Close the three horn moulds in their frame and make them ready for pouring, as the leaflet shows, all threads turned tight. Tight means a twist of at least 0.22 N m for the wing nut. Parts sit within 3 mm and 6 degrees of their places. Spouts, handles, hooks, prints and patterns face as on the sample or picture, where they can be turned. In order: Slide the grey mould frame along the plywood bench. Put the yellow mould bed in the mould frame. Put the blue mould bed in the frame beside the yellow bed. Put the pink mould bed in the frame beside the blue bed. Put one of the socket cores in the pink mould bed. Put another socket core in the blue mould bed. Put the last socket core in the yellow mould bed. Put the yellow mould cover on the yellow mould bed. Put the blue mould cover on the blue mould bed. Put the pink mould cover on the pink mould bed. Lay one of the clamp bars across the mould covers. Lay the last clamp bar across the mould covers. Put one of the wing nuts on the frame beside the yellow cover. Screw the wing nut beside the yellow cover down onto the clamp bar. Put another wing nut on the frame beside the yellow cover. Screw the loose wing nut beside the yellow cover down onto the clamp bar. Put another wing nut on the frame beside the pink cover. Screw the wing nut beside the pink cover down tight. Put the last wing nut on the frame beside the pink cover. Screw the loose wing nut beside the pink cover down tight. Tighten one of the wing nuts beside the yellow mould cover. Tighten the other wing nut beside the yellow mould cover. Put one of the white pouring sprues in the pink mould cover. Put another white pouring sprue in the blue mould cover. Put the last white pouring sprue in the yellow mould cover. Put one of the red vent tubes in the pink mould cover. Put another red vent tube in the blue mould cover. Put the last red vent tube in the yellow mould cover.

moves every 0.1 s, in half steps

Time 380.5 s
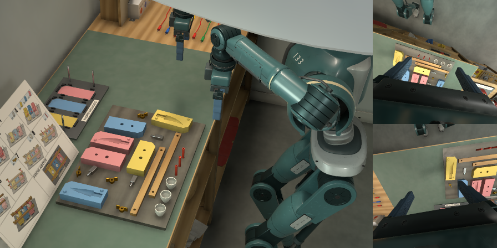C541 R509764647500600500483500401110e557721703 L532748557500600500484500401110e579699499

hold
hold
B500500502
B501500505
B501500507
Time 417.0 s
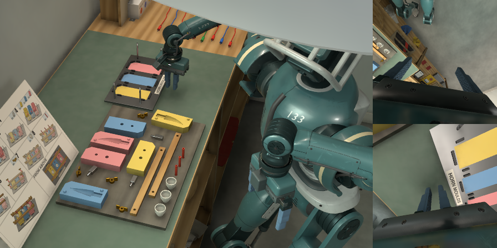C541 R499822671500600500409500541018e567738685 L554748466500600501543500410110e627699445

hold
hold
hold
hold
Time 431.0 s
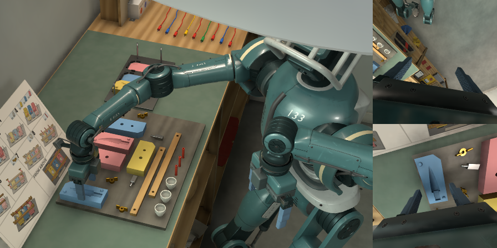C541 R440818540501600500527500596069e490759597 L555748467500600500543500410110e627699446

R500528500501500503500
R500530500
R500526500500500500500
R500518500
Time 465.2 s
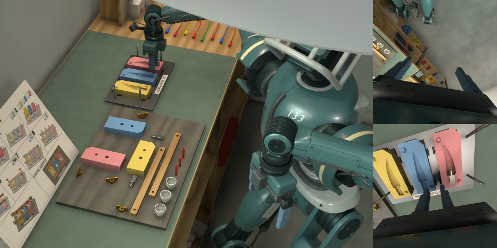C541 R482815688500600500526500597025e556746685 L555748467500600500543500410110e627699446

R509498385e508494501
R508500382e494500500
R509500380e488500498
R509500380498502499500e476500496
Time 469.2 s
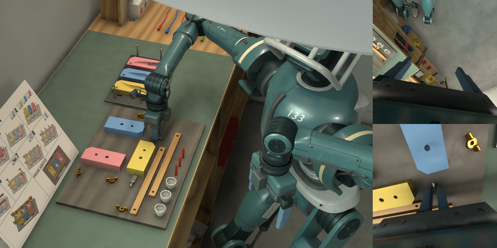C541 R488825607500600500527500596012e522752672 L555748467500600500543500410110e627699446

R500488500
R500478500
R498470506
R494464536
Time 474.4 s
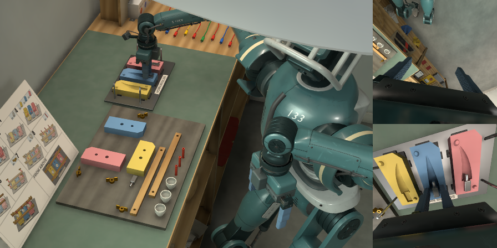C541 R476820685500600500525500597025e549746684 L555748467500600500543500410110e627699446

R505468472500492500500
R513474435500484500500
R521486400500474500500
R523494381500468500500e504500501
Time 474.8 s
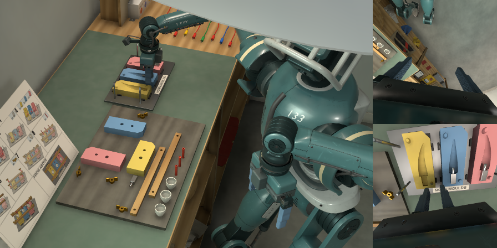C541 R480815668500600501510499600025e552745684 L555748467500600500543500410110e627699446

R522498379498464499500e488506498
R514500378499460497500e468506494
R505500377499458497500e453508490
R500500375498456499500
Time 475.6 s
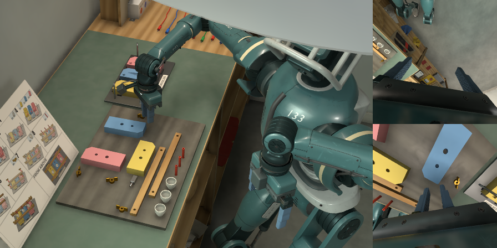C541 R480815614500600500445500584025e527749676 L555748467500600500543500410110e627699446

R484500379500454500500
R484500379500454500500
R484500379498456499500e416506417
R484500379498458499500
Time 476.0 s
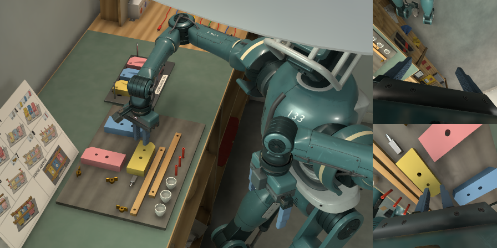C541 R477815587500600500420500560025e507752659 L555748467500600500543500410110e627699446

R483500380499460502500
R484504379499464502500
R485506383500468500500
R486516409498476499500
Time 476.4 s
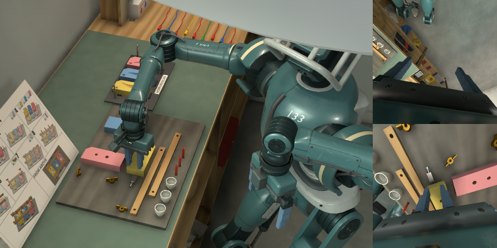C541 R473816561501600501407500537025e493754636 L555748467500600500543500410110e627699446

R491524438497484501500
R495522471499492502500
R499518491
hold
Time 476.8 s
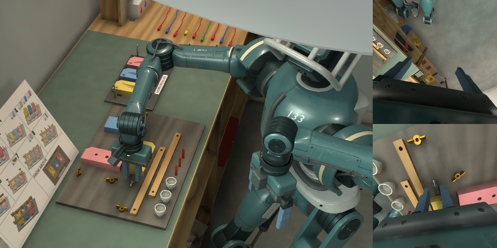C541 R472820556500600501405500532025e491757628 L555748467500600500543500410110e627699446

hold
R499500502
hold
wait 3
R500504500
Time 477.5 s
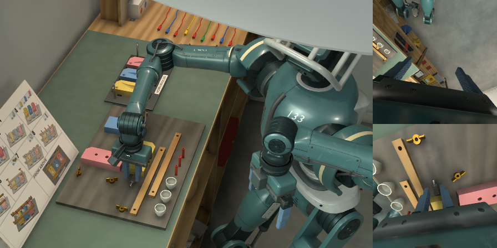C541 R472820556500600500405500532025e491757628 L555748467500600500543500410110e627699446

R500510500498498499500
R500516500
R499520502
R500516500
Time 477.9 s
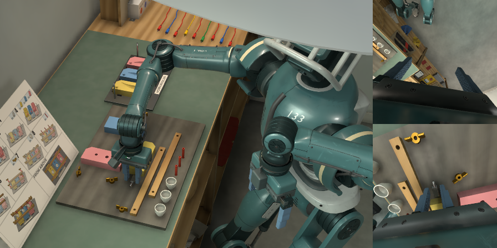C541 R472824556500600499405500531025e491758628 L555748467500600500543500410110e627699446

R500508500
R500502500
hold
R500500500500500500474
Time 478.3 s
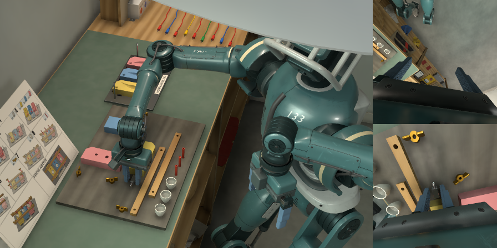C541 R472825556500600500405500531025e491759628 L555748467500600500543500410110e627699446

hold
hold
hold
hold
hold
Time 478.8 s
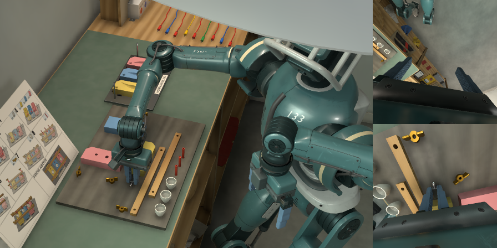C541 R472825556500600500405500531012e491759628 L555748467500600500543500410110e627699446

R500496500
R500488500
R500474500
R499458502500502500500
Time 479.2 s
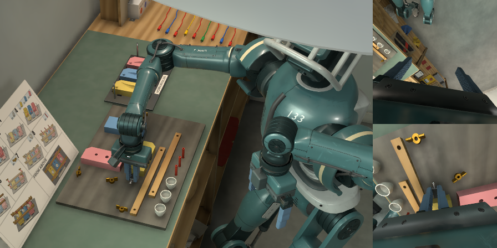C541 R472821556500600499405500531012e491758629 L555748467500600500543500410110e627699446

R500432519500508500500
R499412540500516500500
R500428574501528498500e522464566
R499456603501536498500e536472588
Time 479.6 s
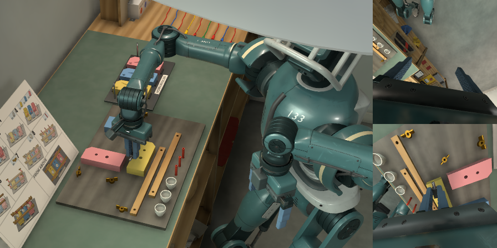C541 R472805568500600499411500546012e494751638 L555748467500600500543500410110e627699446

R498482618500542500500
R499496622500544500500
R499500622503548499500
R498500624503550499500
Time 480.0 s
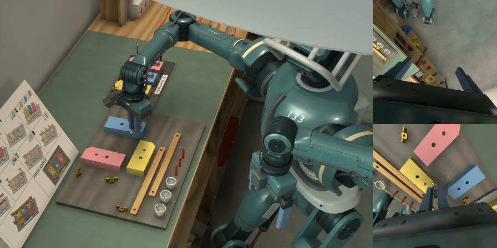C541 R472804595500600500433500574012e507749659 L555748467500600500543500410110e627699446

R499500622501550498500
R498500624500554500500
R499500622502554501500
R499500622502552501500
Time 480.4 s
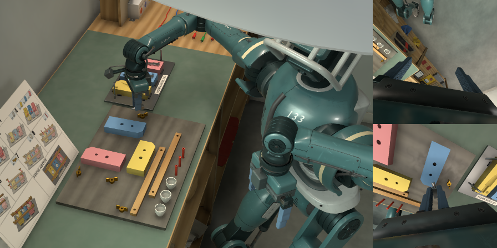C541 R472804622500600500468500595012e524749674 L555748467500600500543500410110e627699446

R497500621500550500500
R498500624501548498500
R498502624503546499500
R497506621502544501500
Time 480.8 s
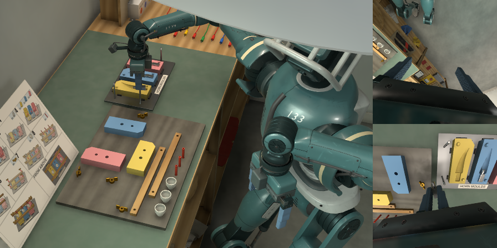C541 R471804650500600500504500600012e538748681 L555748467500600500543500410110e627699446

R498524613502538501500
R498542599502532501500
R499550559502520501500
R500550519500508500500e501506503
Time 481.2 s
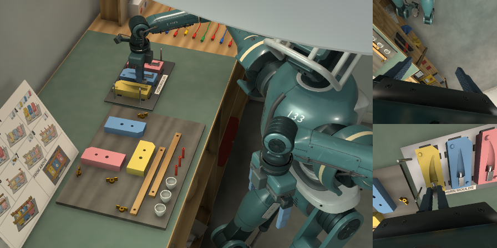C541 R471813667501600500524500597012e544747683 L555748467500600500543500410110e627699446

R500538500500502500500
R498520499
R500508500
hold
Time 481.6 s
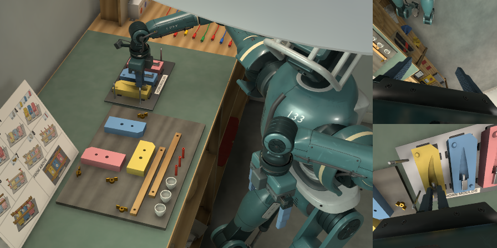C541 R471817667500600500525500597012e543748682 L555748467500600500543500410110e627699446

hold
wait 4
R501504498
R503508499
R503508499
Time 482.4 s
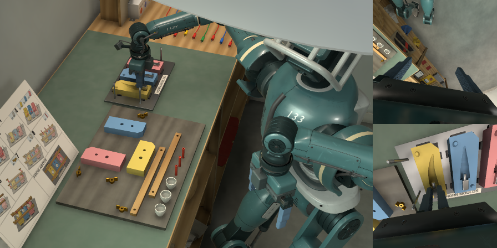C541 R472819667500600500525500597012e543748682 L555748467500600500543500410110e627699446

R500506500
R500504500
hold
R500502500
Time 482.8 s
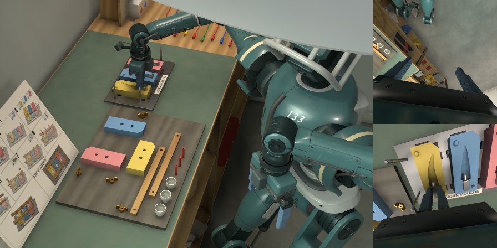C541 R471819667500600500525500597012e543748682 L555748467500600500543500410110e627699446

hold
R500502500
R501502503
R500504500
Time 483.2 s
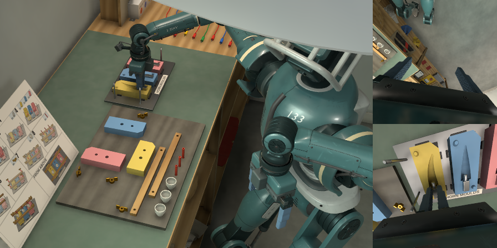C541 R472820667500600500525500597012e543748682 L555748467500600500543500410110e627699446

R500506500
R500508500
R500506500
hold
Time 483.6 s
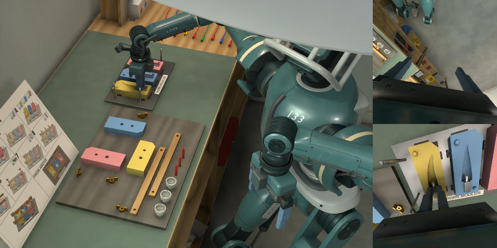C541 R472821667500600500525500597012e543748682 L555748467500600500543500410110e627699446

hold
R500502500500500500510
R500502500500500500508
hold
hold
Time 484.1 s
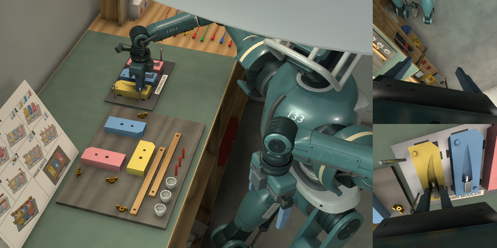C541 R472822667500600500525500597022e543748682 L555748467500600500543500410110e627699446

hold
hold
hold
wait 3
R500494500
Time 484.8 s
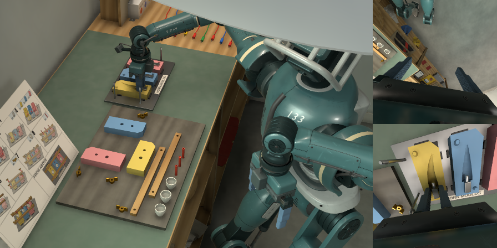C541 R472822667500600500525500597020e543748682 L555748467500600500543500410110e627699446

R500488500
R500478500
R498468499
R501454498
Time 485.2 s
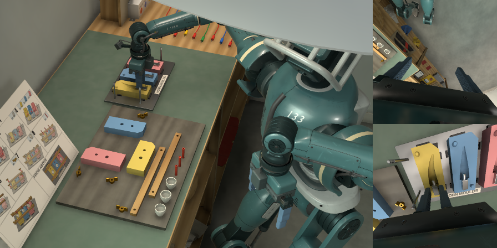C541 R471817667500600500525500597020e544747682 L555748467500600500543500410110e627699446

R501444490500498500540
R503452453500482500540
R505466411500464500540
R507482386500450500535
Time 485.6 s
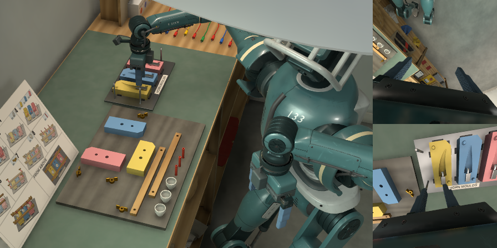C541 R472807656500600500511500599044e543747682 L555748467500600500543500410110e627699446

R510496383500442500500
R510500383500436500500
R508500382499434497500
R508502382499430497500
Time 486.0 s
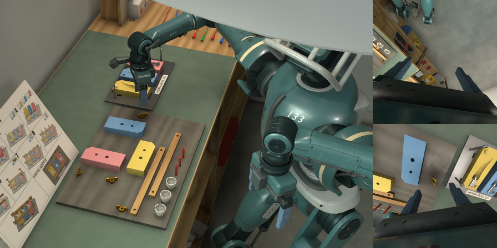C541 R474806631500600501464499593070e532748678 L555748467500600500543500410110e627699446

R510502383498430499500e432504464
R510500383500430500500e429498455 Le501496498
R508500382500432500500
R508500382498438499500
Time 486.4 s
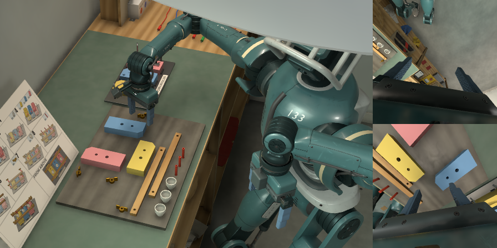C541 R476806605500600501421499562070e516749668 L555748467500600500543500410110e627699446

R509504385498442499500
R509520399498452499500
R507538416500464500500
R503544453499482502500
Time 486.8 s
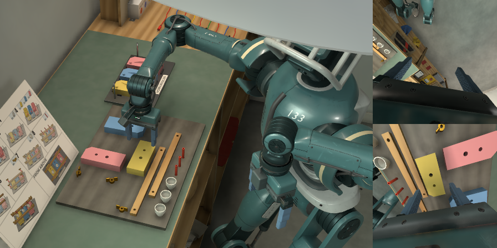C541 R478810582500600501404500529070e502752653 L555748467500600500543500410110e627699446

R500540487
R499530502498500499500
R501520503
hold
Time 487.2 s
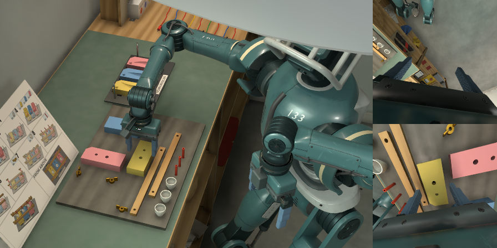C541 R478817581500600500404500527070e502754652 L555748467500600500543500410110e627699446

hold
hold
hold
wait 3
R500506500
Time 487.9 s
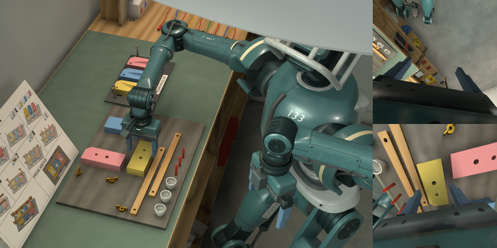C541 R478817581500600500404500527070e502754652 L555748467500600500543500410110e627699446

R498514499499500502500
R500522500e499500497
R500524500
R498518499
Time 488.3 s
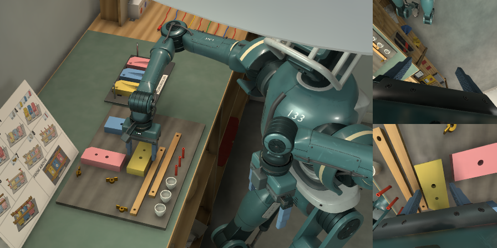C541 R478822581499600500404500527070e502755651 L555748467500600500543500410110e627699446

R500512500
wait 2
R500500500500500500460
R500500500500500500460
R500500500500500500460
hold
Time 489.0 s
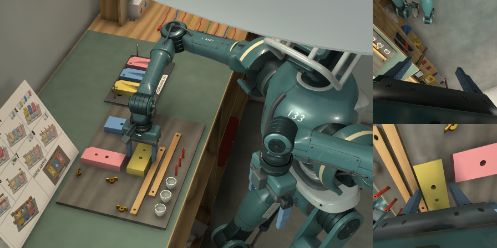C541 R478823581499600500404500527070e502755651 L555748467500600500543500410110e627699446

hold
R500500500500500500460
R500500500500500500460
R500500500500500500490
R500500500500500500490
R500500500500500500490
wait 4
R500494500
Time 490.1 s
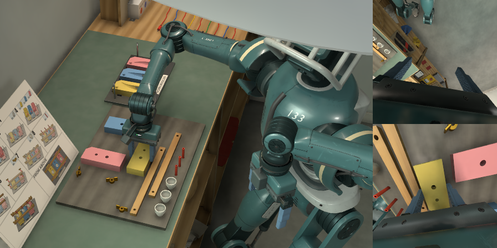C541 R478823581499600500404500527055e502755651 L555748467500600500543500410110e627699446

R500488500
R500476500
R500462500
R498434506500496500500
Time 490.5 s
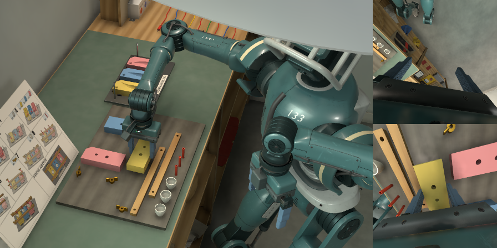C541 R478818581499600500404500527055e502754652 L555748467500600500543500410110e627699446

R496412518500488500500
R492418550500474500500
R486436584500460500500
R483464608500450500500
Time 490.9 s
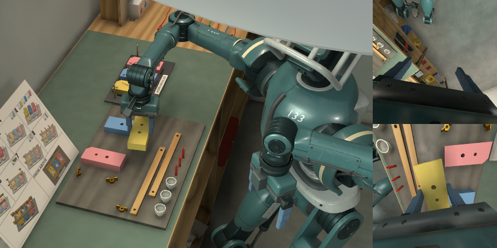C541 R476802591499600500400499508055e508749660 L555748467500600500543500410110e627699446

R480486616500444500500
R481498618503438499500
R481498618502434501500
R479498619502434501500
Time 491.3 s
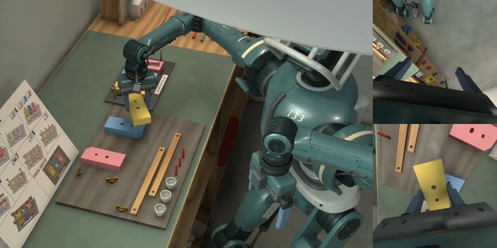C541 R472800617500600500407500463055e523748673 L555748467500600500543500410110e627699446

R479498619502432501500
R481500618500432500500
R481498620500434500500
R481500618502438501500
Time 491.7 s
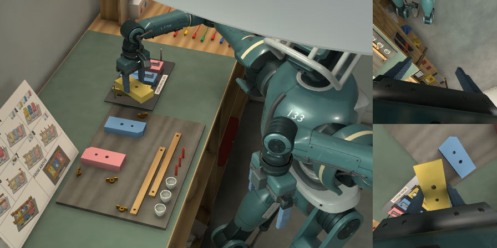C541 R467800644500600499437499423055e534747679 L555748467500600500543500410110e627699446

R481506614502442501500e521504511
R481526606502448501500e513506506
R485546588502458501500e505504504
R491554552502474501500e499500502
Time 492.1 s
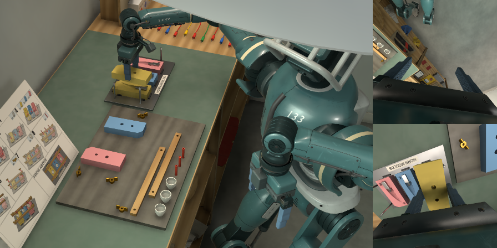C541 R464806667500600500470500405055e538748680 L555748467500600500543500410110e627699446

R497548516502488501500e496500501
R499534497e496500501
R501520496e496500501
R501506498e498500499
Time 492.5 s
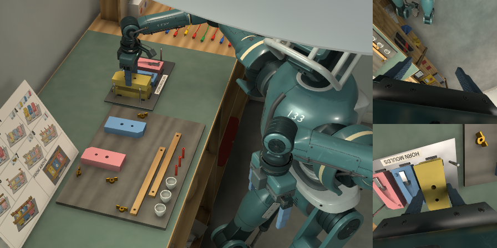C541 R463814669500600500475500403055e537748680 L555748467500600500543500410110e627699446

Re500500500
hold
hold
R500498500
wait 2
R501502498
R503506499498498499500
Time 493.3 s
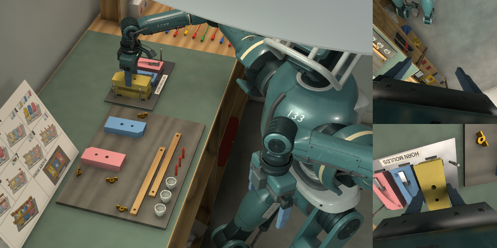C541 R463815669500600500475500403055e537748680 L555748467500600500543500410110e627699446

R503506499
R500504500
hold
R499500502
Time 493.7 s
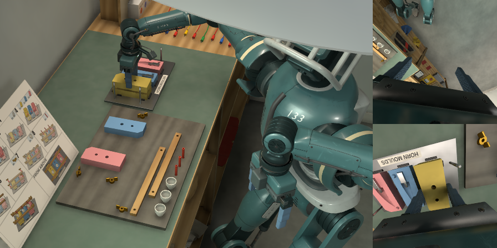C541 R464816669500600499476500403055e537748680 L555748467500600500543500410110e627699446

R500500500
hold
R500500500
R502502501
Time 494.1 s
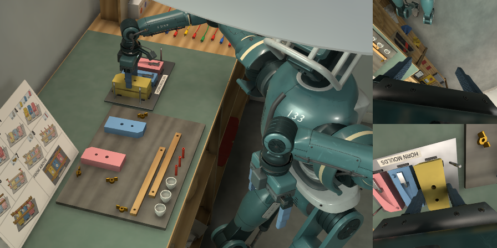C541 R464816669501600499476500403055e537748680 L555748467500600500543500410110e627699446

R502506501
R500510500
R500512500
hold
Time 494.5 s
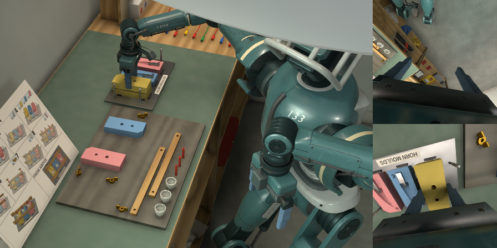C541 R463817668501600499476499403055e536748680 L555748467500600500543500410110e627699446

hold
R501504503
R501498503
R501492503
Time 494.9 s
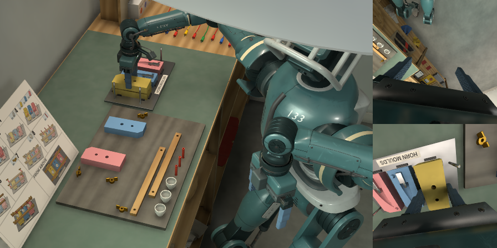C541 R463817669501600499476499403055e537748680 L555748467500600500543500410110e627699446

R501488503
hold
hold
hold
hold
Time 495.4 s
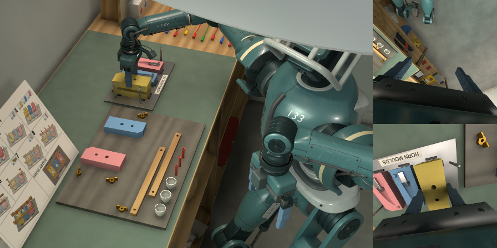C541 R464815669500600499476500403055e537748680 L555748467500600500543500410110e627699446

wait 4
R501500498500502500500
R501502498
R500504500
R498502499499500502500
